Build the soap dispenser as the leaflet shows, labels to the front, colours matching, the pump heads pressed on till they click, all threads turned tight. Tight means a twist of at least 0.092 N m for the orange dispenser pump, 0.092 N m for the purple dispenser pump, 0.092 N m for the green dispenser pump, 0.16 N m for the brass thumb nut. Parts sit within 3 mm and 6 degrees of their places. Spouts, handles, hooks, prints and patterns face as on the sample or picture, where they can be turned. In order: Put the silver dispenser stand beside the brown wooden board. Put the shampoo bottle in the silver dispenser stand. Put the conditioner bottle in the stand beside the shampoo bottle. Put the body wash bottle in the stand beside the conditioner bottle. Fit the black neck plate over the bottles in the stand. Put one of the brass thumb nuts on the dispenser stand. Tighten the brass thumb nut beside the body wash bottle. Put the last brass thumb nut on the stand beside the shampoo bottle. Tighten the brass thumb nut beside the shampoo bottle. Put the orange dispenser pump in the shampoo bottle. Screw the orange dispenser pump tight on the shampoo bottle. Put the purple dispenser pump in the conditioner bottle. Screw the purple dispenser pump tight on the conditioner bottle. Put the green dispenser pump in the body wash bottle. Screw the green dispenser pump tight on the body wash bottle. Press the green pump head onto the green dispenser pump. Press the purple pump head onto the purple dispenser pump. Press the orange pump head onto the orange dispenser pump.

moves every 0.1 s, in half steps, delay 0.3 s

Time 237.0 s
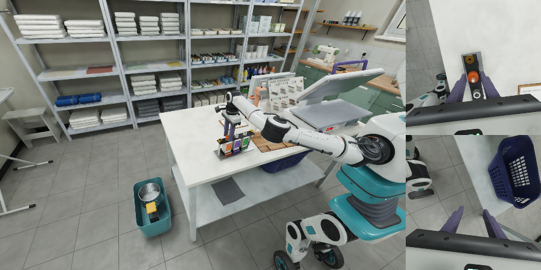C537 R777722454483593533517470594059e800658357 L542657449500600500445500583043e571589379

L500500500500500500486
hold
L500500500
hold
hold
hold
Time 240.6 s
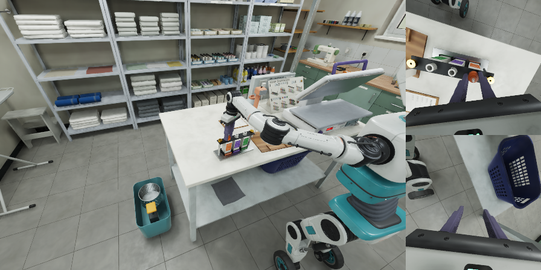C537 R777722454483593533517469594059e800658357 L542657449500600500432500427031e571592379

hold
hold
hold
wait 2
L500500500500478500500
L500500500500436500500
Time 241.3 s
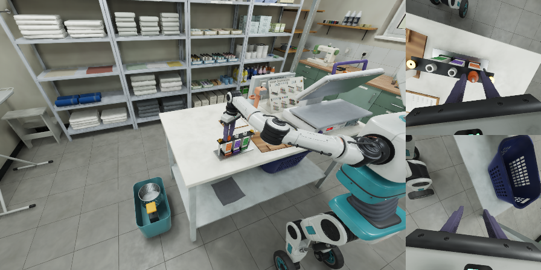C537 R777722454483593533517469594059e800658357 L542657449500600500431500427043e571592379

L500500500500410500500
L500500500500402500500
L500500500500402500500e501492502
L500500500500402500500
L500498500500402500500
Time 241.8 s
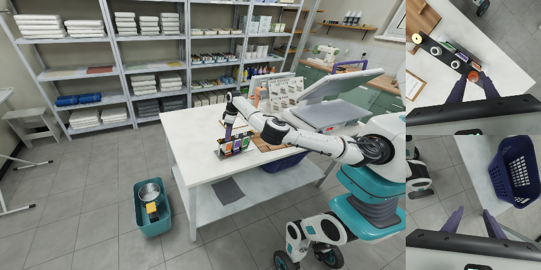C537 R777722454483593533517469594059e800658357 L542657449500600500495500400043e571592379

L500500500500402500500
L500500500500400500500
L500500500500400500500
L500500500500402500500e501492502
L500502500500402500500
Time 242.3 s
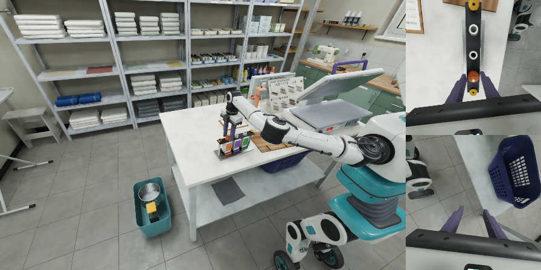C537 R777722454483593533517469594059e800658357 L542657449500600500572500430043e571591379

L500500500500402500500
L500500500500402500500
L500500500501402502500
L500500500501400502500
L500500500500400500500
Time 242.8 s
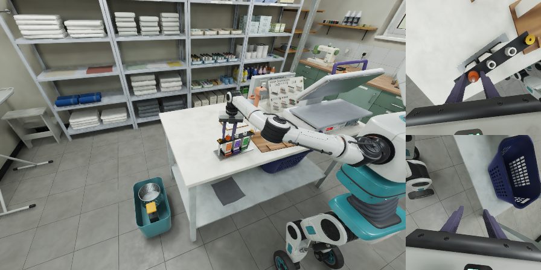C537 R777722454483593533517469594059e800658357 L542657449500600500598500518043e571590380

L500500500500402500500e501494502
L500500500500402500500
L500498500500402500500
L500500500500402500500
L500502500500402500500
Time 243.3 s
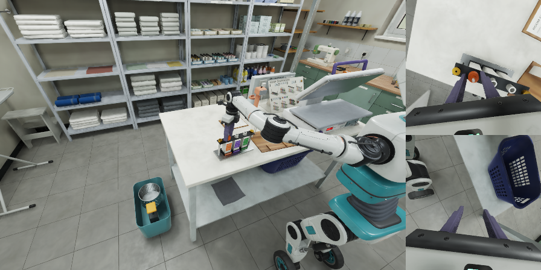C537 R777722454483593533517469594059e800658357 L542657449500600500543500590043e571590379

L499502498500400500500e501496497
L500500500500400500500
L501498502500424500500
L500500500500466500500
L500500500500492500500
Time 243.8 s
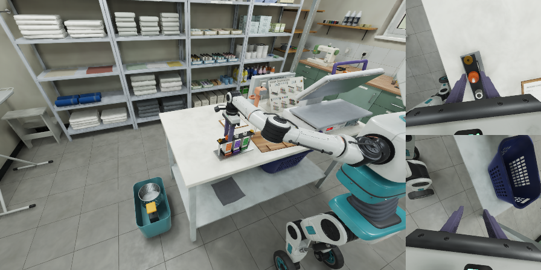C537 R777722454483593533517469594059e800658357 L542657449500600500451500587043e571589379

hold
L500500500500500500486
hold
hold
hold
hold
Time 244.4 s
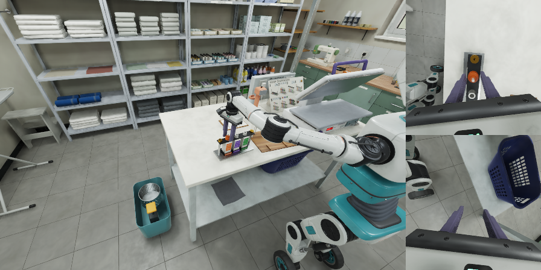C537 R777722454483593533517469594059e800658357 L542657449500600500438500578043e571589379

hold
L500500500500524500500
L500500500500566500500
L500500500500592500500
L500500500500598500500e501494502
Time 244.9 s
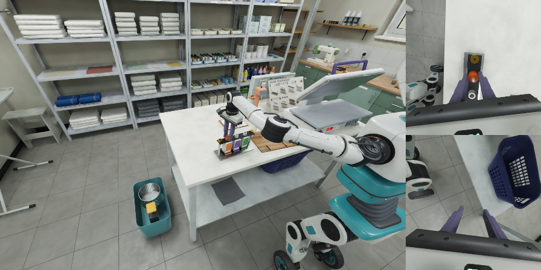C537 R777722454483593533517469594059e800658357 L542657449500600500450500587031e571590379

L500500500500600500500
L500500500500602500500
L500500500500602500497
L500500500500602500500
L500500500500602500500
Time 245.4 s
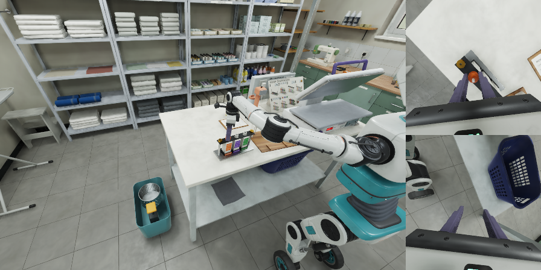C537 R777722454483593533517469594059e800658357 L542657449500600500532500595031e571590379

L500500500500602500500
L500500500500602500500
L500500500500602500500e500498500
L500502500500602500500
L500502500500602500500
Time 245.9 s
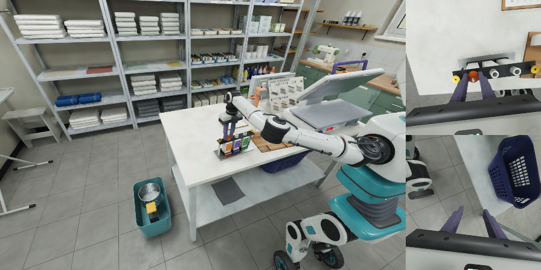C537 R777722454483593533517469594059e800658357 L542657449500600500596500527031e571591379

L499500498500602500508
L500500500500602500507
L500500500500602500500e501496502
L500500500500602500500
L500500500500604500500
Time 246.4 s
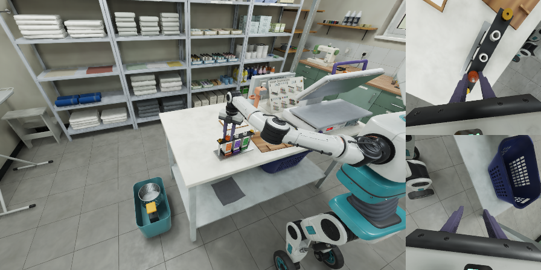C537 R777722454483593533517469594059e800658357 L542657449500600500570500429031e571591379

L500502500500602500500
L500502500500602500500
L500502500500604500500
L500500500500580500500
L500500500500538500500
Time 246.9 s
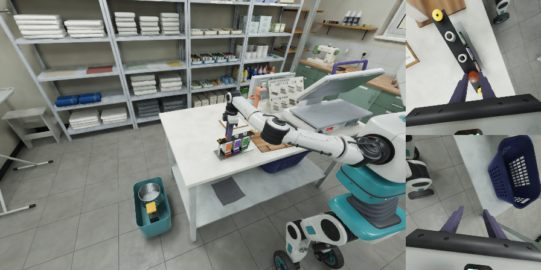C537 R777722454483593533517469594059e800658357 L542657449500600500491500400031e571592379

hold
hold
L500500500500502500504
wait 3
L500500500500508500500e501490502
L500500500500520500500e501490502
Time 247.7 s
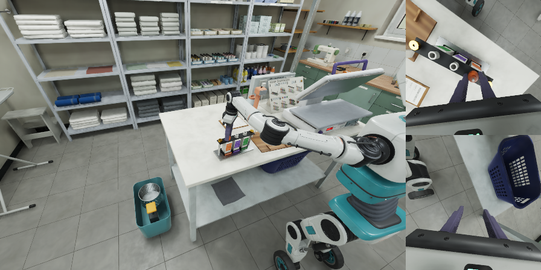C537 R777722454483593533517469594059e800658357 L542657449500600500456500410031e571592379

L500500500500524500500
hold
hold
L500500500500518500500
L500500500500532500500
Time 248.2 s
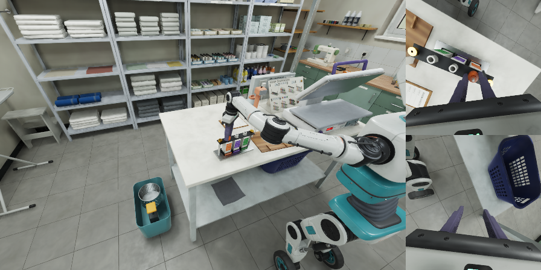C537 R777722454483593533517469594059e800658357 L542657449500600500447500415031e571591379

L500500500500524500500
hold
hold
L500500500500502500512
hold
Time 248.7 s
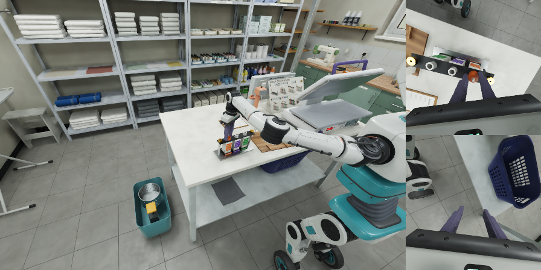C537 R777722454483593533517469594059e800658357 L542657449501600500435500424031e571591379

hold
hold
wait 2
L500488500
L502474499
L504458503501496502500
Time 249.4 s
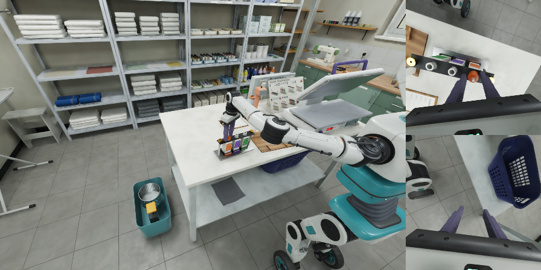C537 R777722454483593533517469594059e800658357 L542657449501600500434500425043e571591379

L508446507500494500505
L521440518500486500500
L536442533500476500500
L556456549500468500500
L572472561500462500500
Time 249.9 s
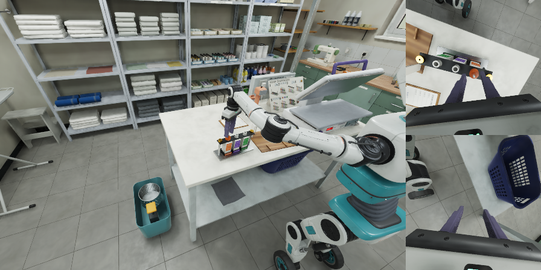C537 R777722454483593533517469594059e800658357 L544645451500600501439501421043e572588381

L580488568500460500500
L585498572500460500500
L586502574502458499500e529484562
L586502574501458497500e536484562
L586500574501460497500
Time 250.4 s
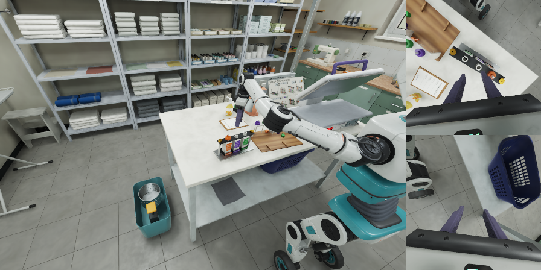C537 R777722454483593533517469594059e800658357 L562638465500600501466500406048e577583394

L586502574502460499500
L583506573502458499500
L578512567502460499500
L565526556502464499500
L549538544502470499500
